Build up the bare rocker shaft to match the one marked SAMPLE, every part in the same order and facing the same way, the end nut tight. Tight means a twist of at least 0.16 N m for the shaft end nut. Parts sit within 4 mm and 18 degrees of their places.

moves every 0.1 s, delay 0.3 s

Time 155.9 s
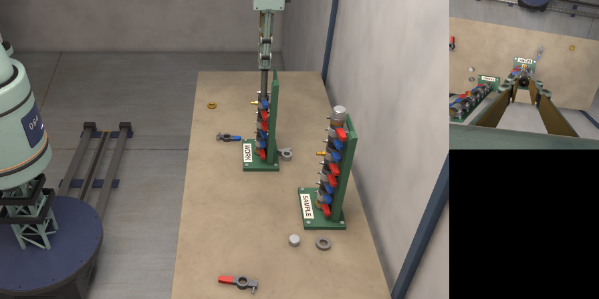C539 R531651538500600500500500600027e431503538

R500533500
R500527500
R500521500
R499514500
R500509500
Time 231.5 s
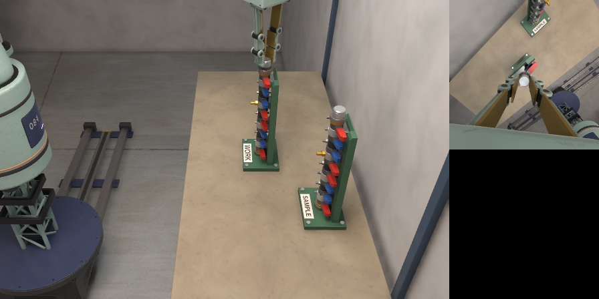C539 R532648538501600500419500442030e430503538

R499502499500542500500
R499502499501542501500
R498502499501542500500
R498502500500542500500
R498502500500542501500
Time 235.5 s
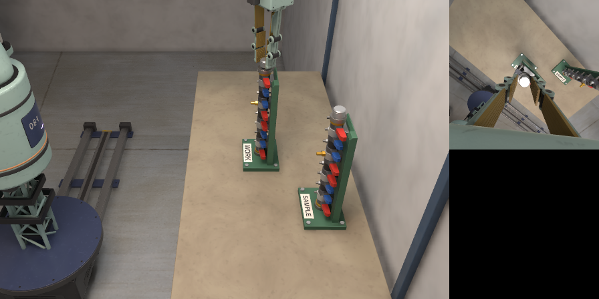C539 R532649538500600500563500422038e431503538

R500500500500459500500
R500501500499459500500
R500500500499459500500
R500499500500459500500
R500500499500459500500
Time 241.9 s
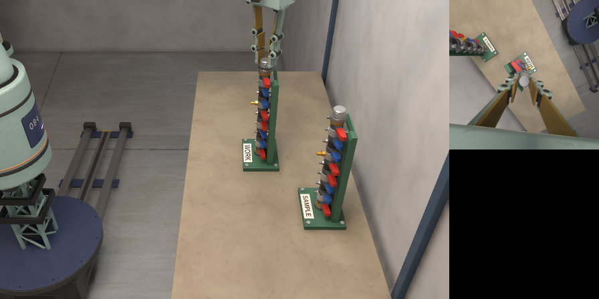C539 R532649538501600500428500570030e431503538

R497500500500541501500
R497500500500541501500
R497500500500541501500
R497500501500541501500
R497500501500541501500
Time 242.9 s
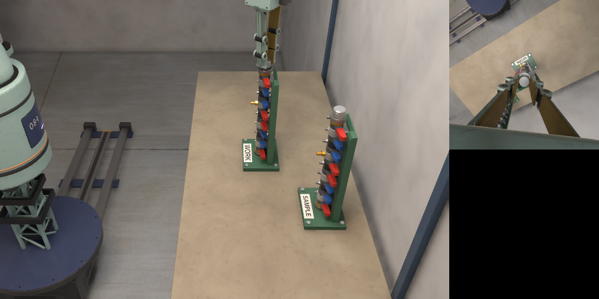C539 R532649537501600499566500575030e431503538

R498500502500541500500
R498500502501541500500
R498500502501541500500
R499500502501541500500
R499500502500541500500
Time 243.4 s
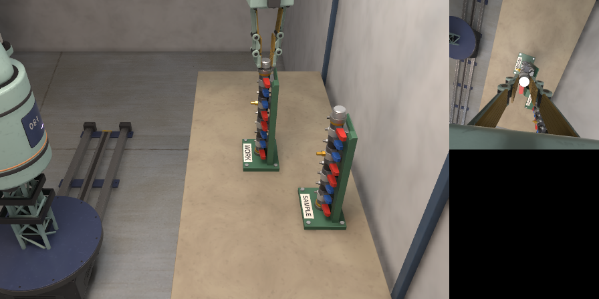C539 R532649537500600499600500509030e431503538

R499500502501541500500
R499500502501541500500
R499500502500541500500
R499500502500541500500
R500500502501536500510
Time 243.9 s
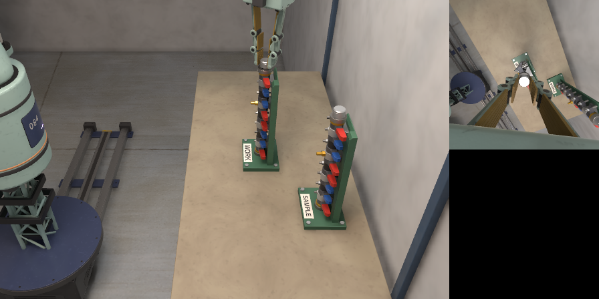C539 R532649537500600500579500438030e431503538

R500500501500521500508
R500500501500507500500
hold
hold
hold
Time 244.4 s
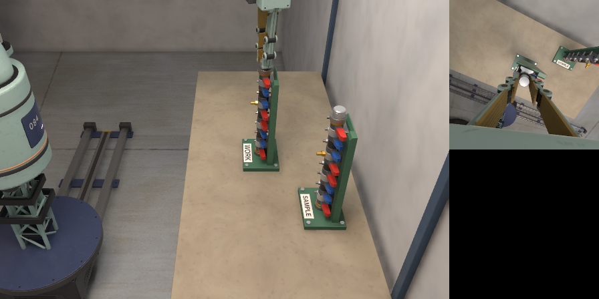C539 R532650538500600500526500404030e431503538

R500499500500495500500
R500500500500479500500
R500500500500465500500
R500500500500459500500
R500500500500458500500
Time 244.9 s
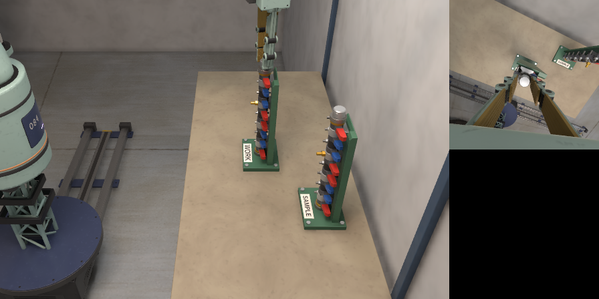C539 R532649538500600500528500404038e431503538

R500500500500458500500
R500500500500459500500
R500500500500459500500
R500500500500458500500
R500500500500458500500
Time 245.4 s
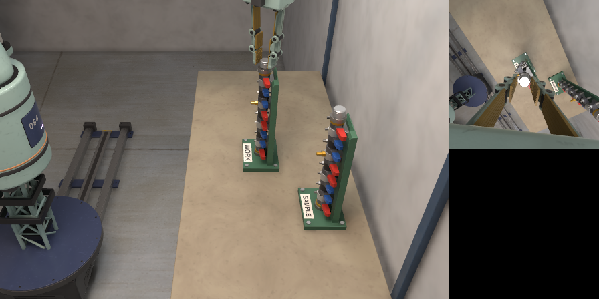C539 R532649538500600500584500446038e431503538

R500500500500458500500
R500500500500459500500
R500500500500459500500
R500500500500458500500
R500500500500458500500
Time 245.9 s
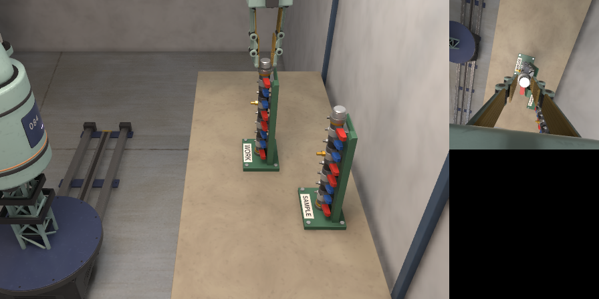C539 R532649538501600500598499520038e431503538

R500501500500459501500
R500500500500459500500
R500500500500458500500
R500499500499458500500
R500500500499459500500
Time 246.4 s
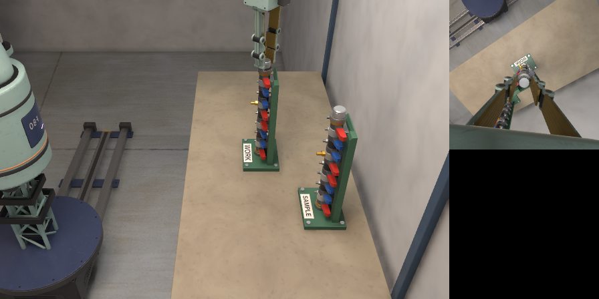C539 R532650538500600500557500582038e431503538

R500500501500459500500
R500500500500459500500
R500500500500458500500
R500500500500458500500
R500500500500458500500
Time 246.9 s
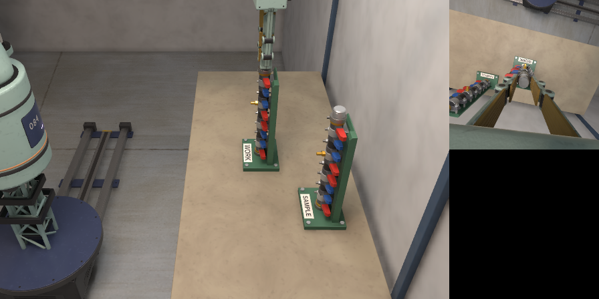C539 R531649538500600500484500599038e431503538

R500500500500459500500
R500500500500459500500
R500500500500459500500
R500500500500458500500
R500500500500458500500
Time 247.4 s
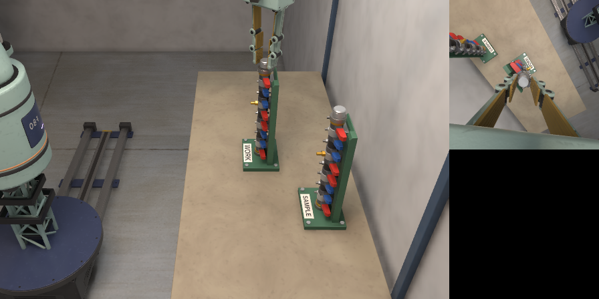C539 R532650538500600500420500560038e431503538

R500499500500459500500
R500500500500459500500
R500500500500459500500
R500500500500458500500
R500501500500458500500
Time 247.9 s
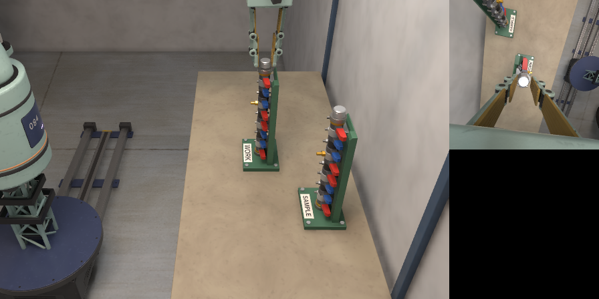C539 R532649538500600500401500487038e431503538

R500500500500459500500
R500500500500459500500
R500500500500458500500
R500500500500466500500
R500500500500482500500
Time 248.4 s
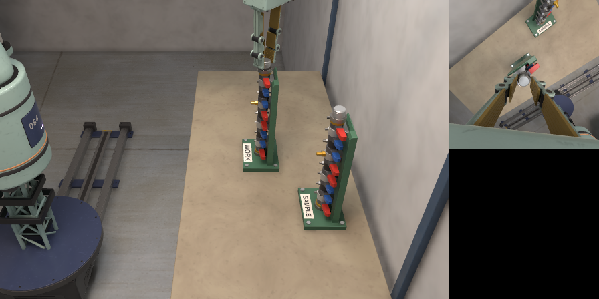C539 R531649538500600500437500422038e431503538

R500500500
hold
R500500500500501500485
hold
hold
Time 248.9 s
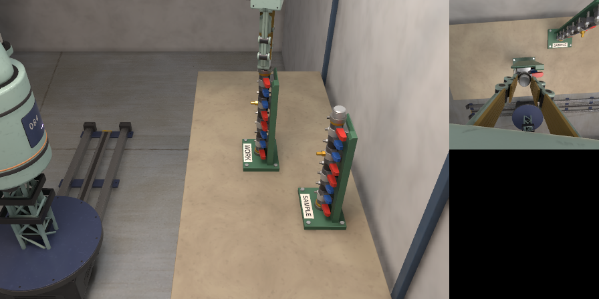C539 R532650538500600500480500402038e431503538

hold
hold
hold
hold
R500499500500500500490
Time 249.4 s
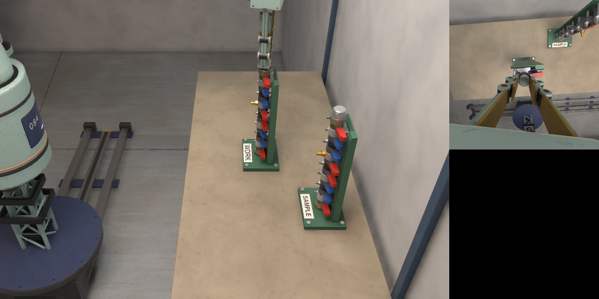C539 R531650538500600500479500402030e431503538

hold
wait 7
R500498500500517500500
R500498500500534500500
R500499500500542500500
R500499500500542500500
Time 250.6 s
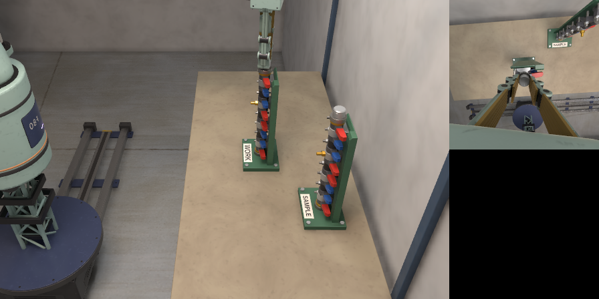C539 R531650538500600500477500403030e431503538

R500499500500542500500
R500499499500541500500
R500499499500541500500
R499499499500542500500
R499499499500542500500
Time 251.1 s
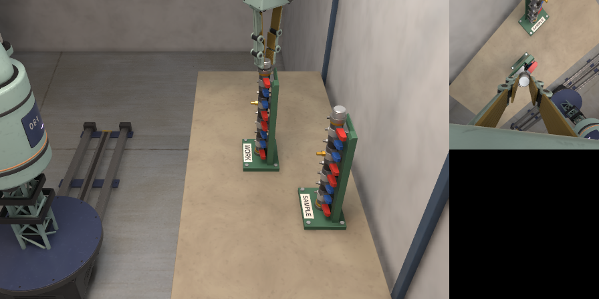C539 R532650538500600500416500445030e431503538

R499499499500541500500
R498499499500542500500
R498499499500542500500
R498499499500542500500
R498499499500541500500
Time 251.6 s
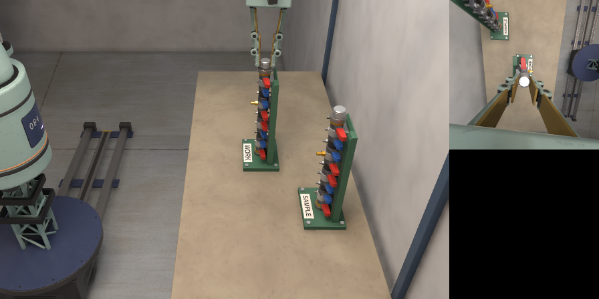C539 R532650538500600500402500519030e431503538

R497499499500541500500
R497499499500542501500
R497499499500542501500
R497499499500542501500
R497499500500541501500
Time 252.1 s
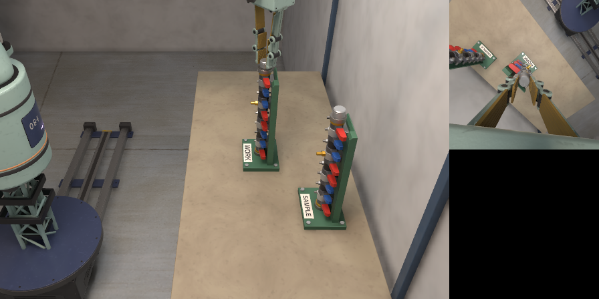C539 R532650538501600501442500582030e431503538

R497499500500541501500
R497499500500542501500
R497499500500542501500
R497499501500542501500
R497499501501542501500
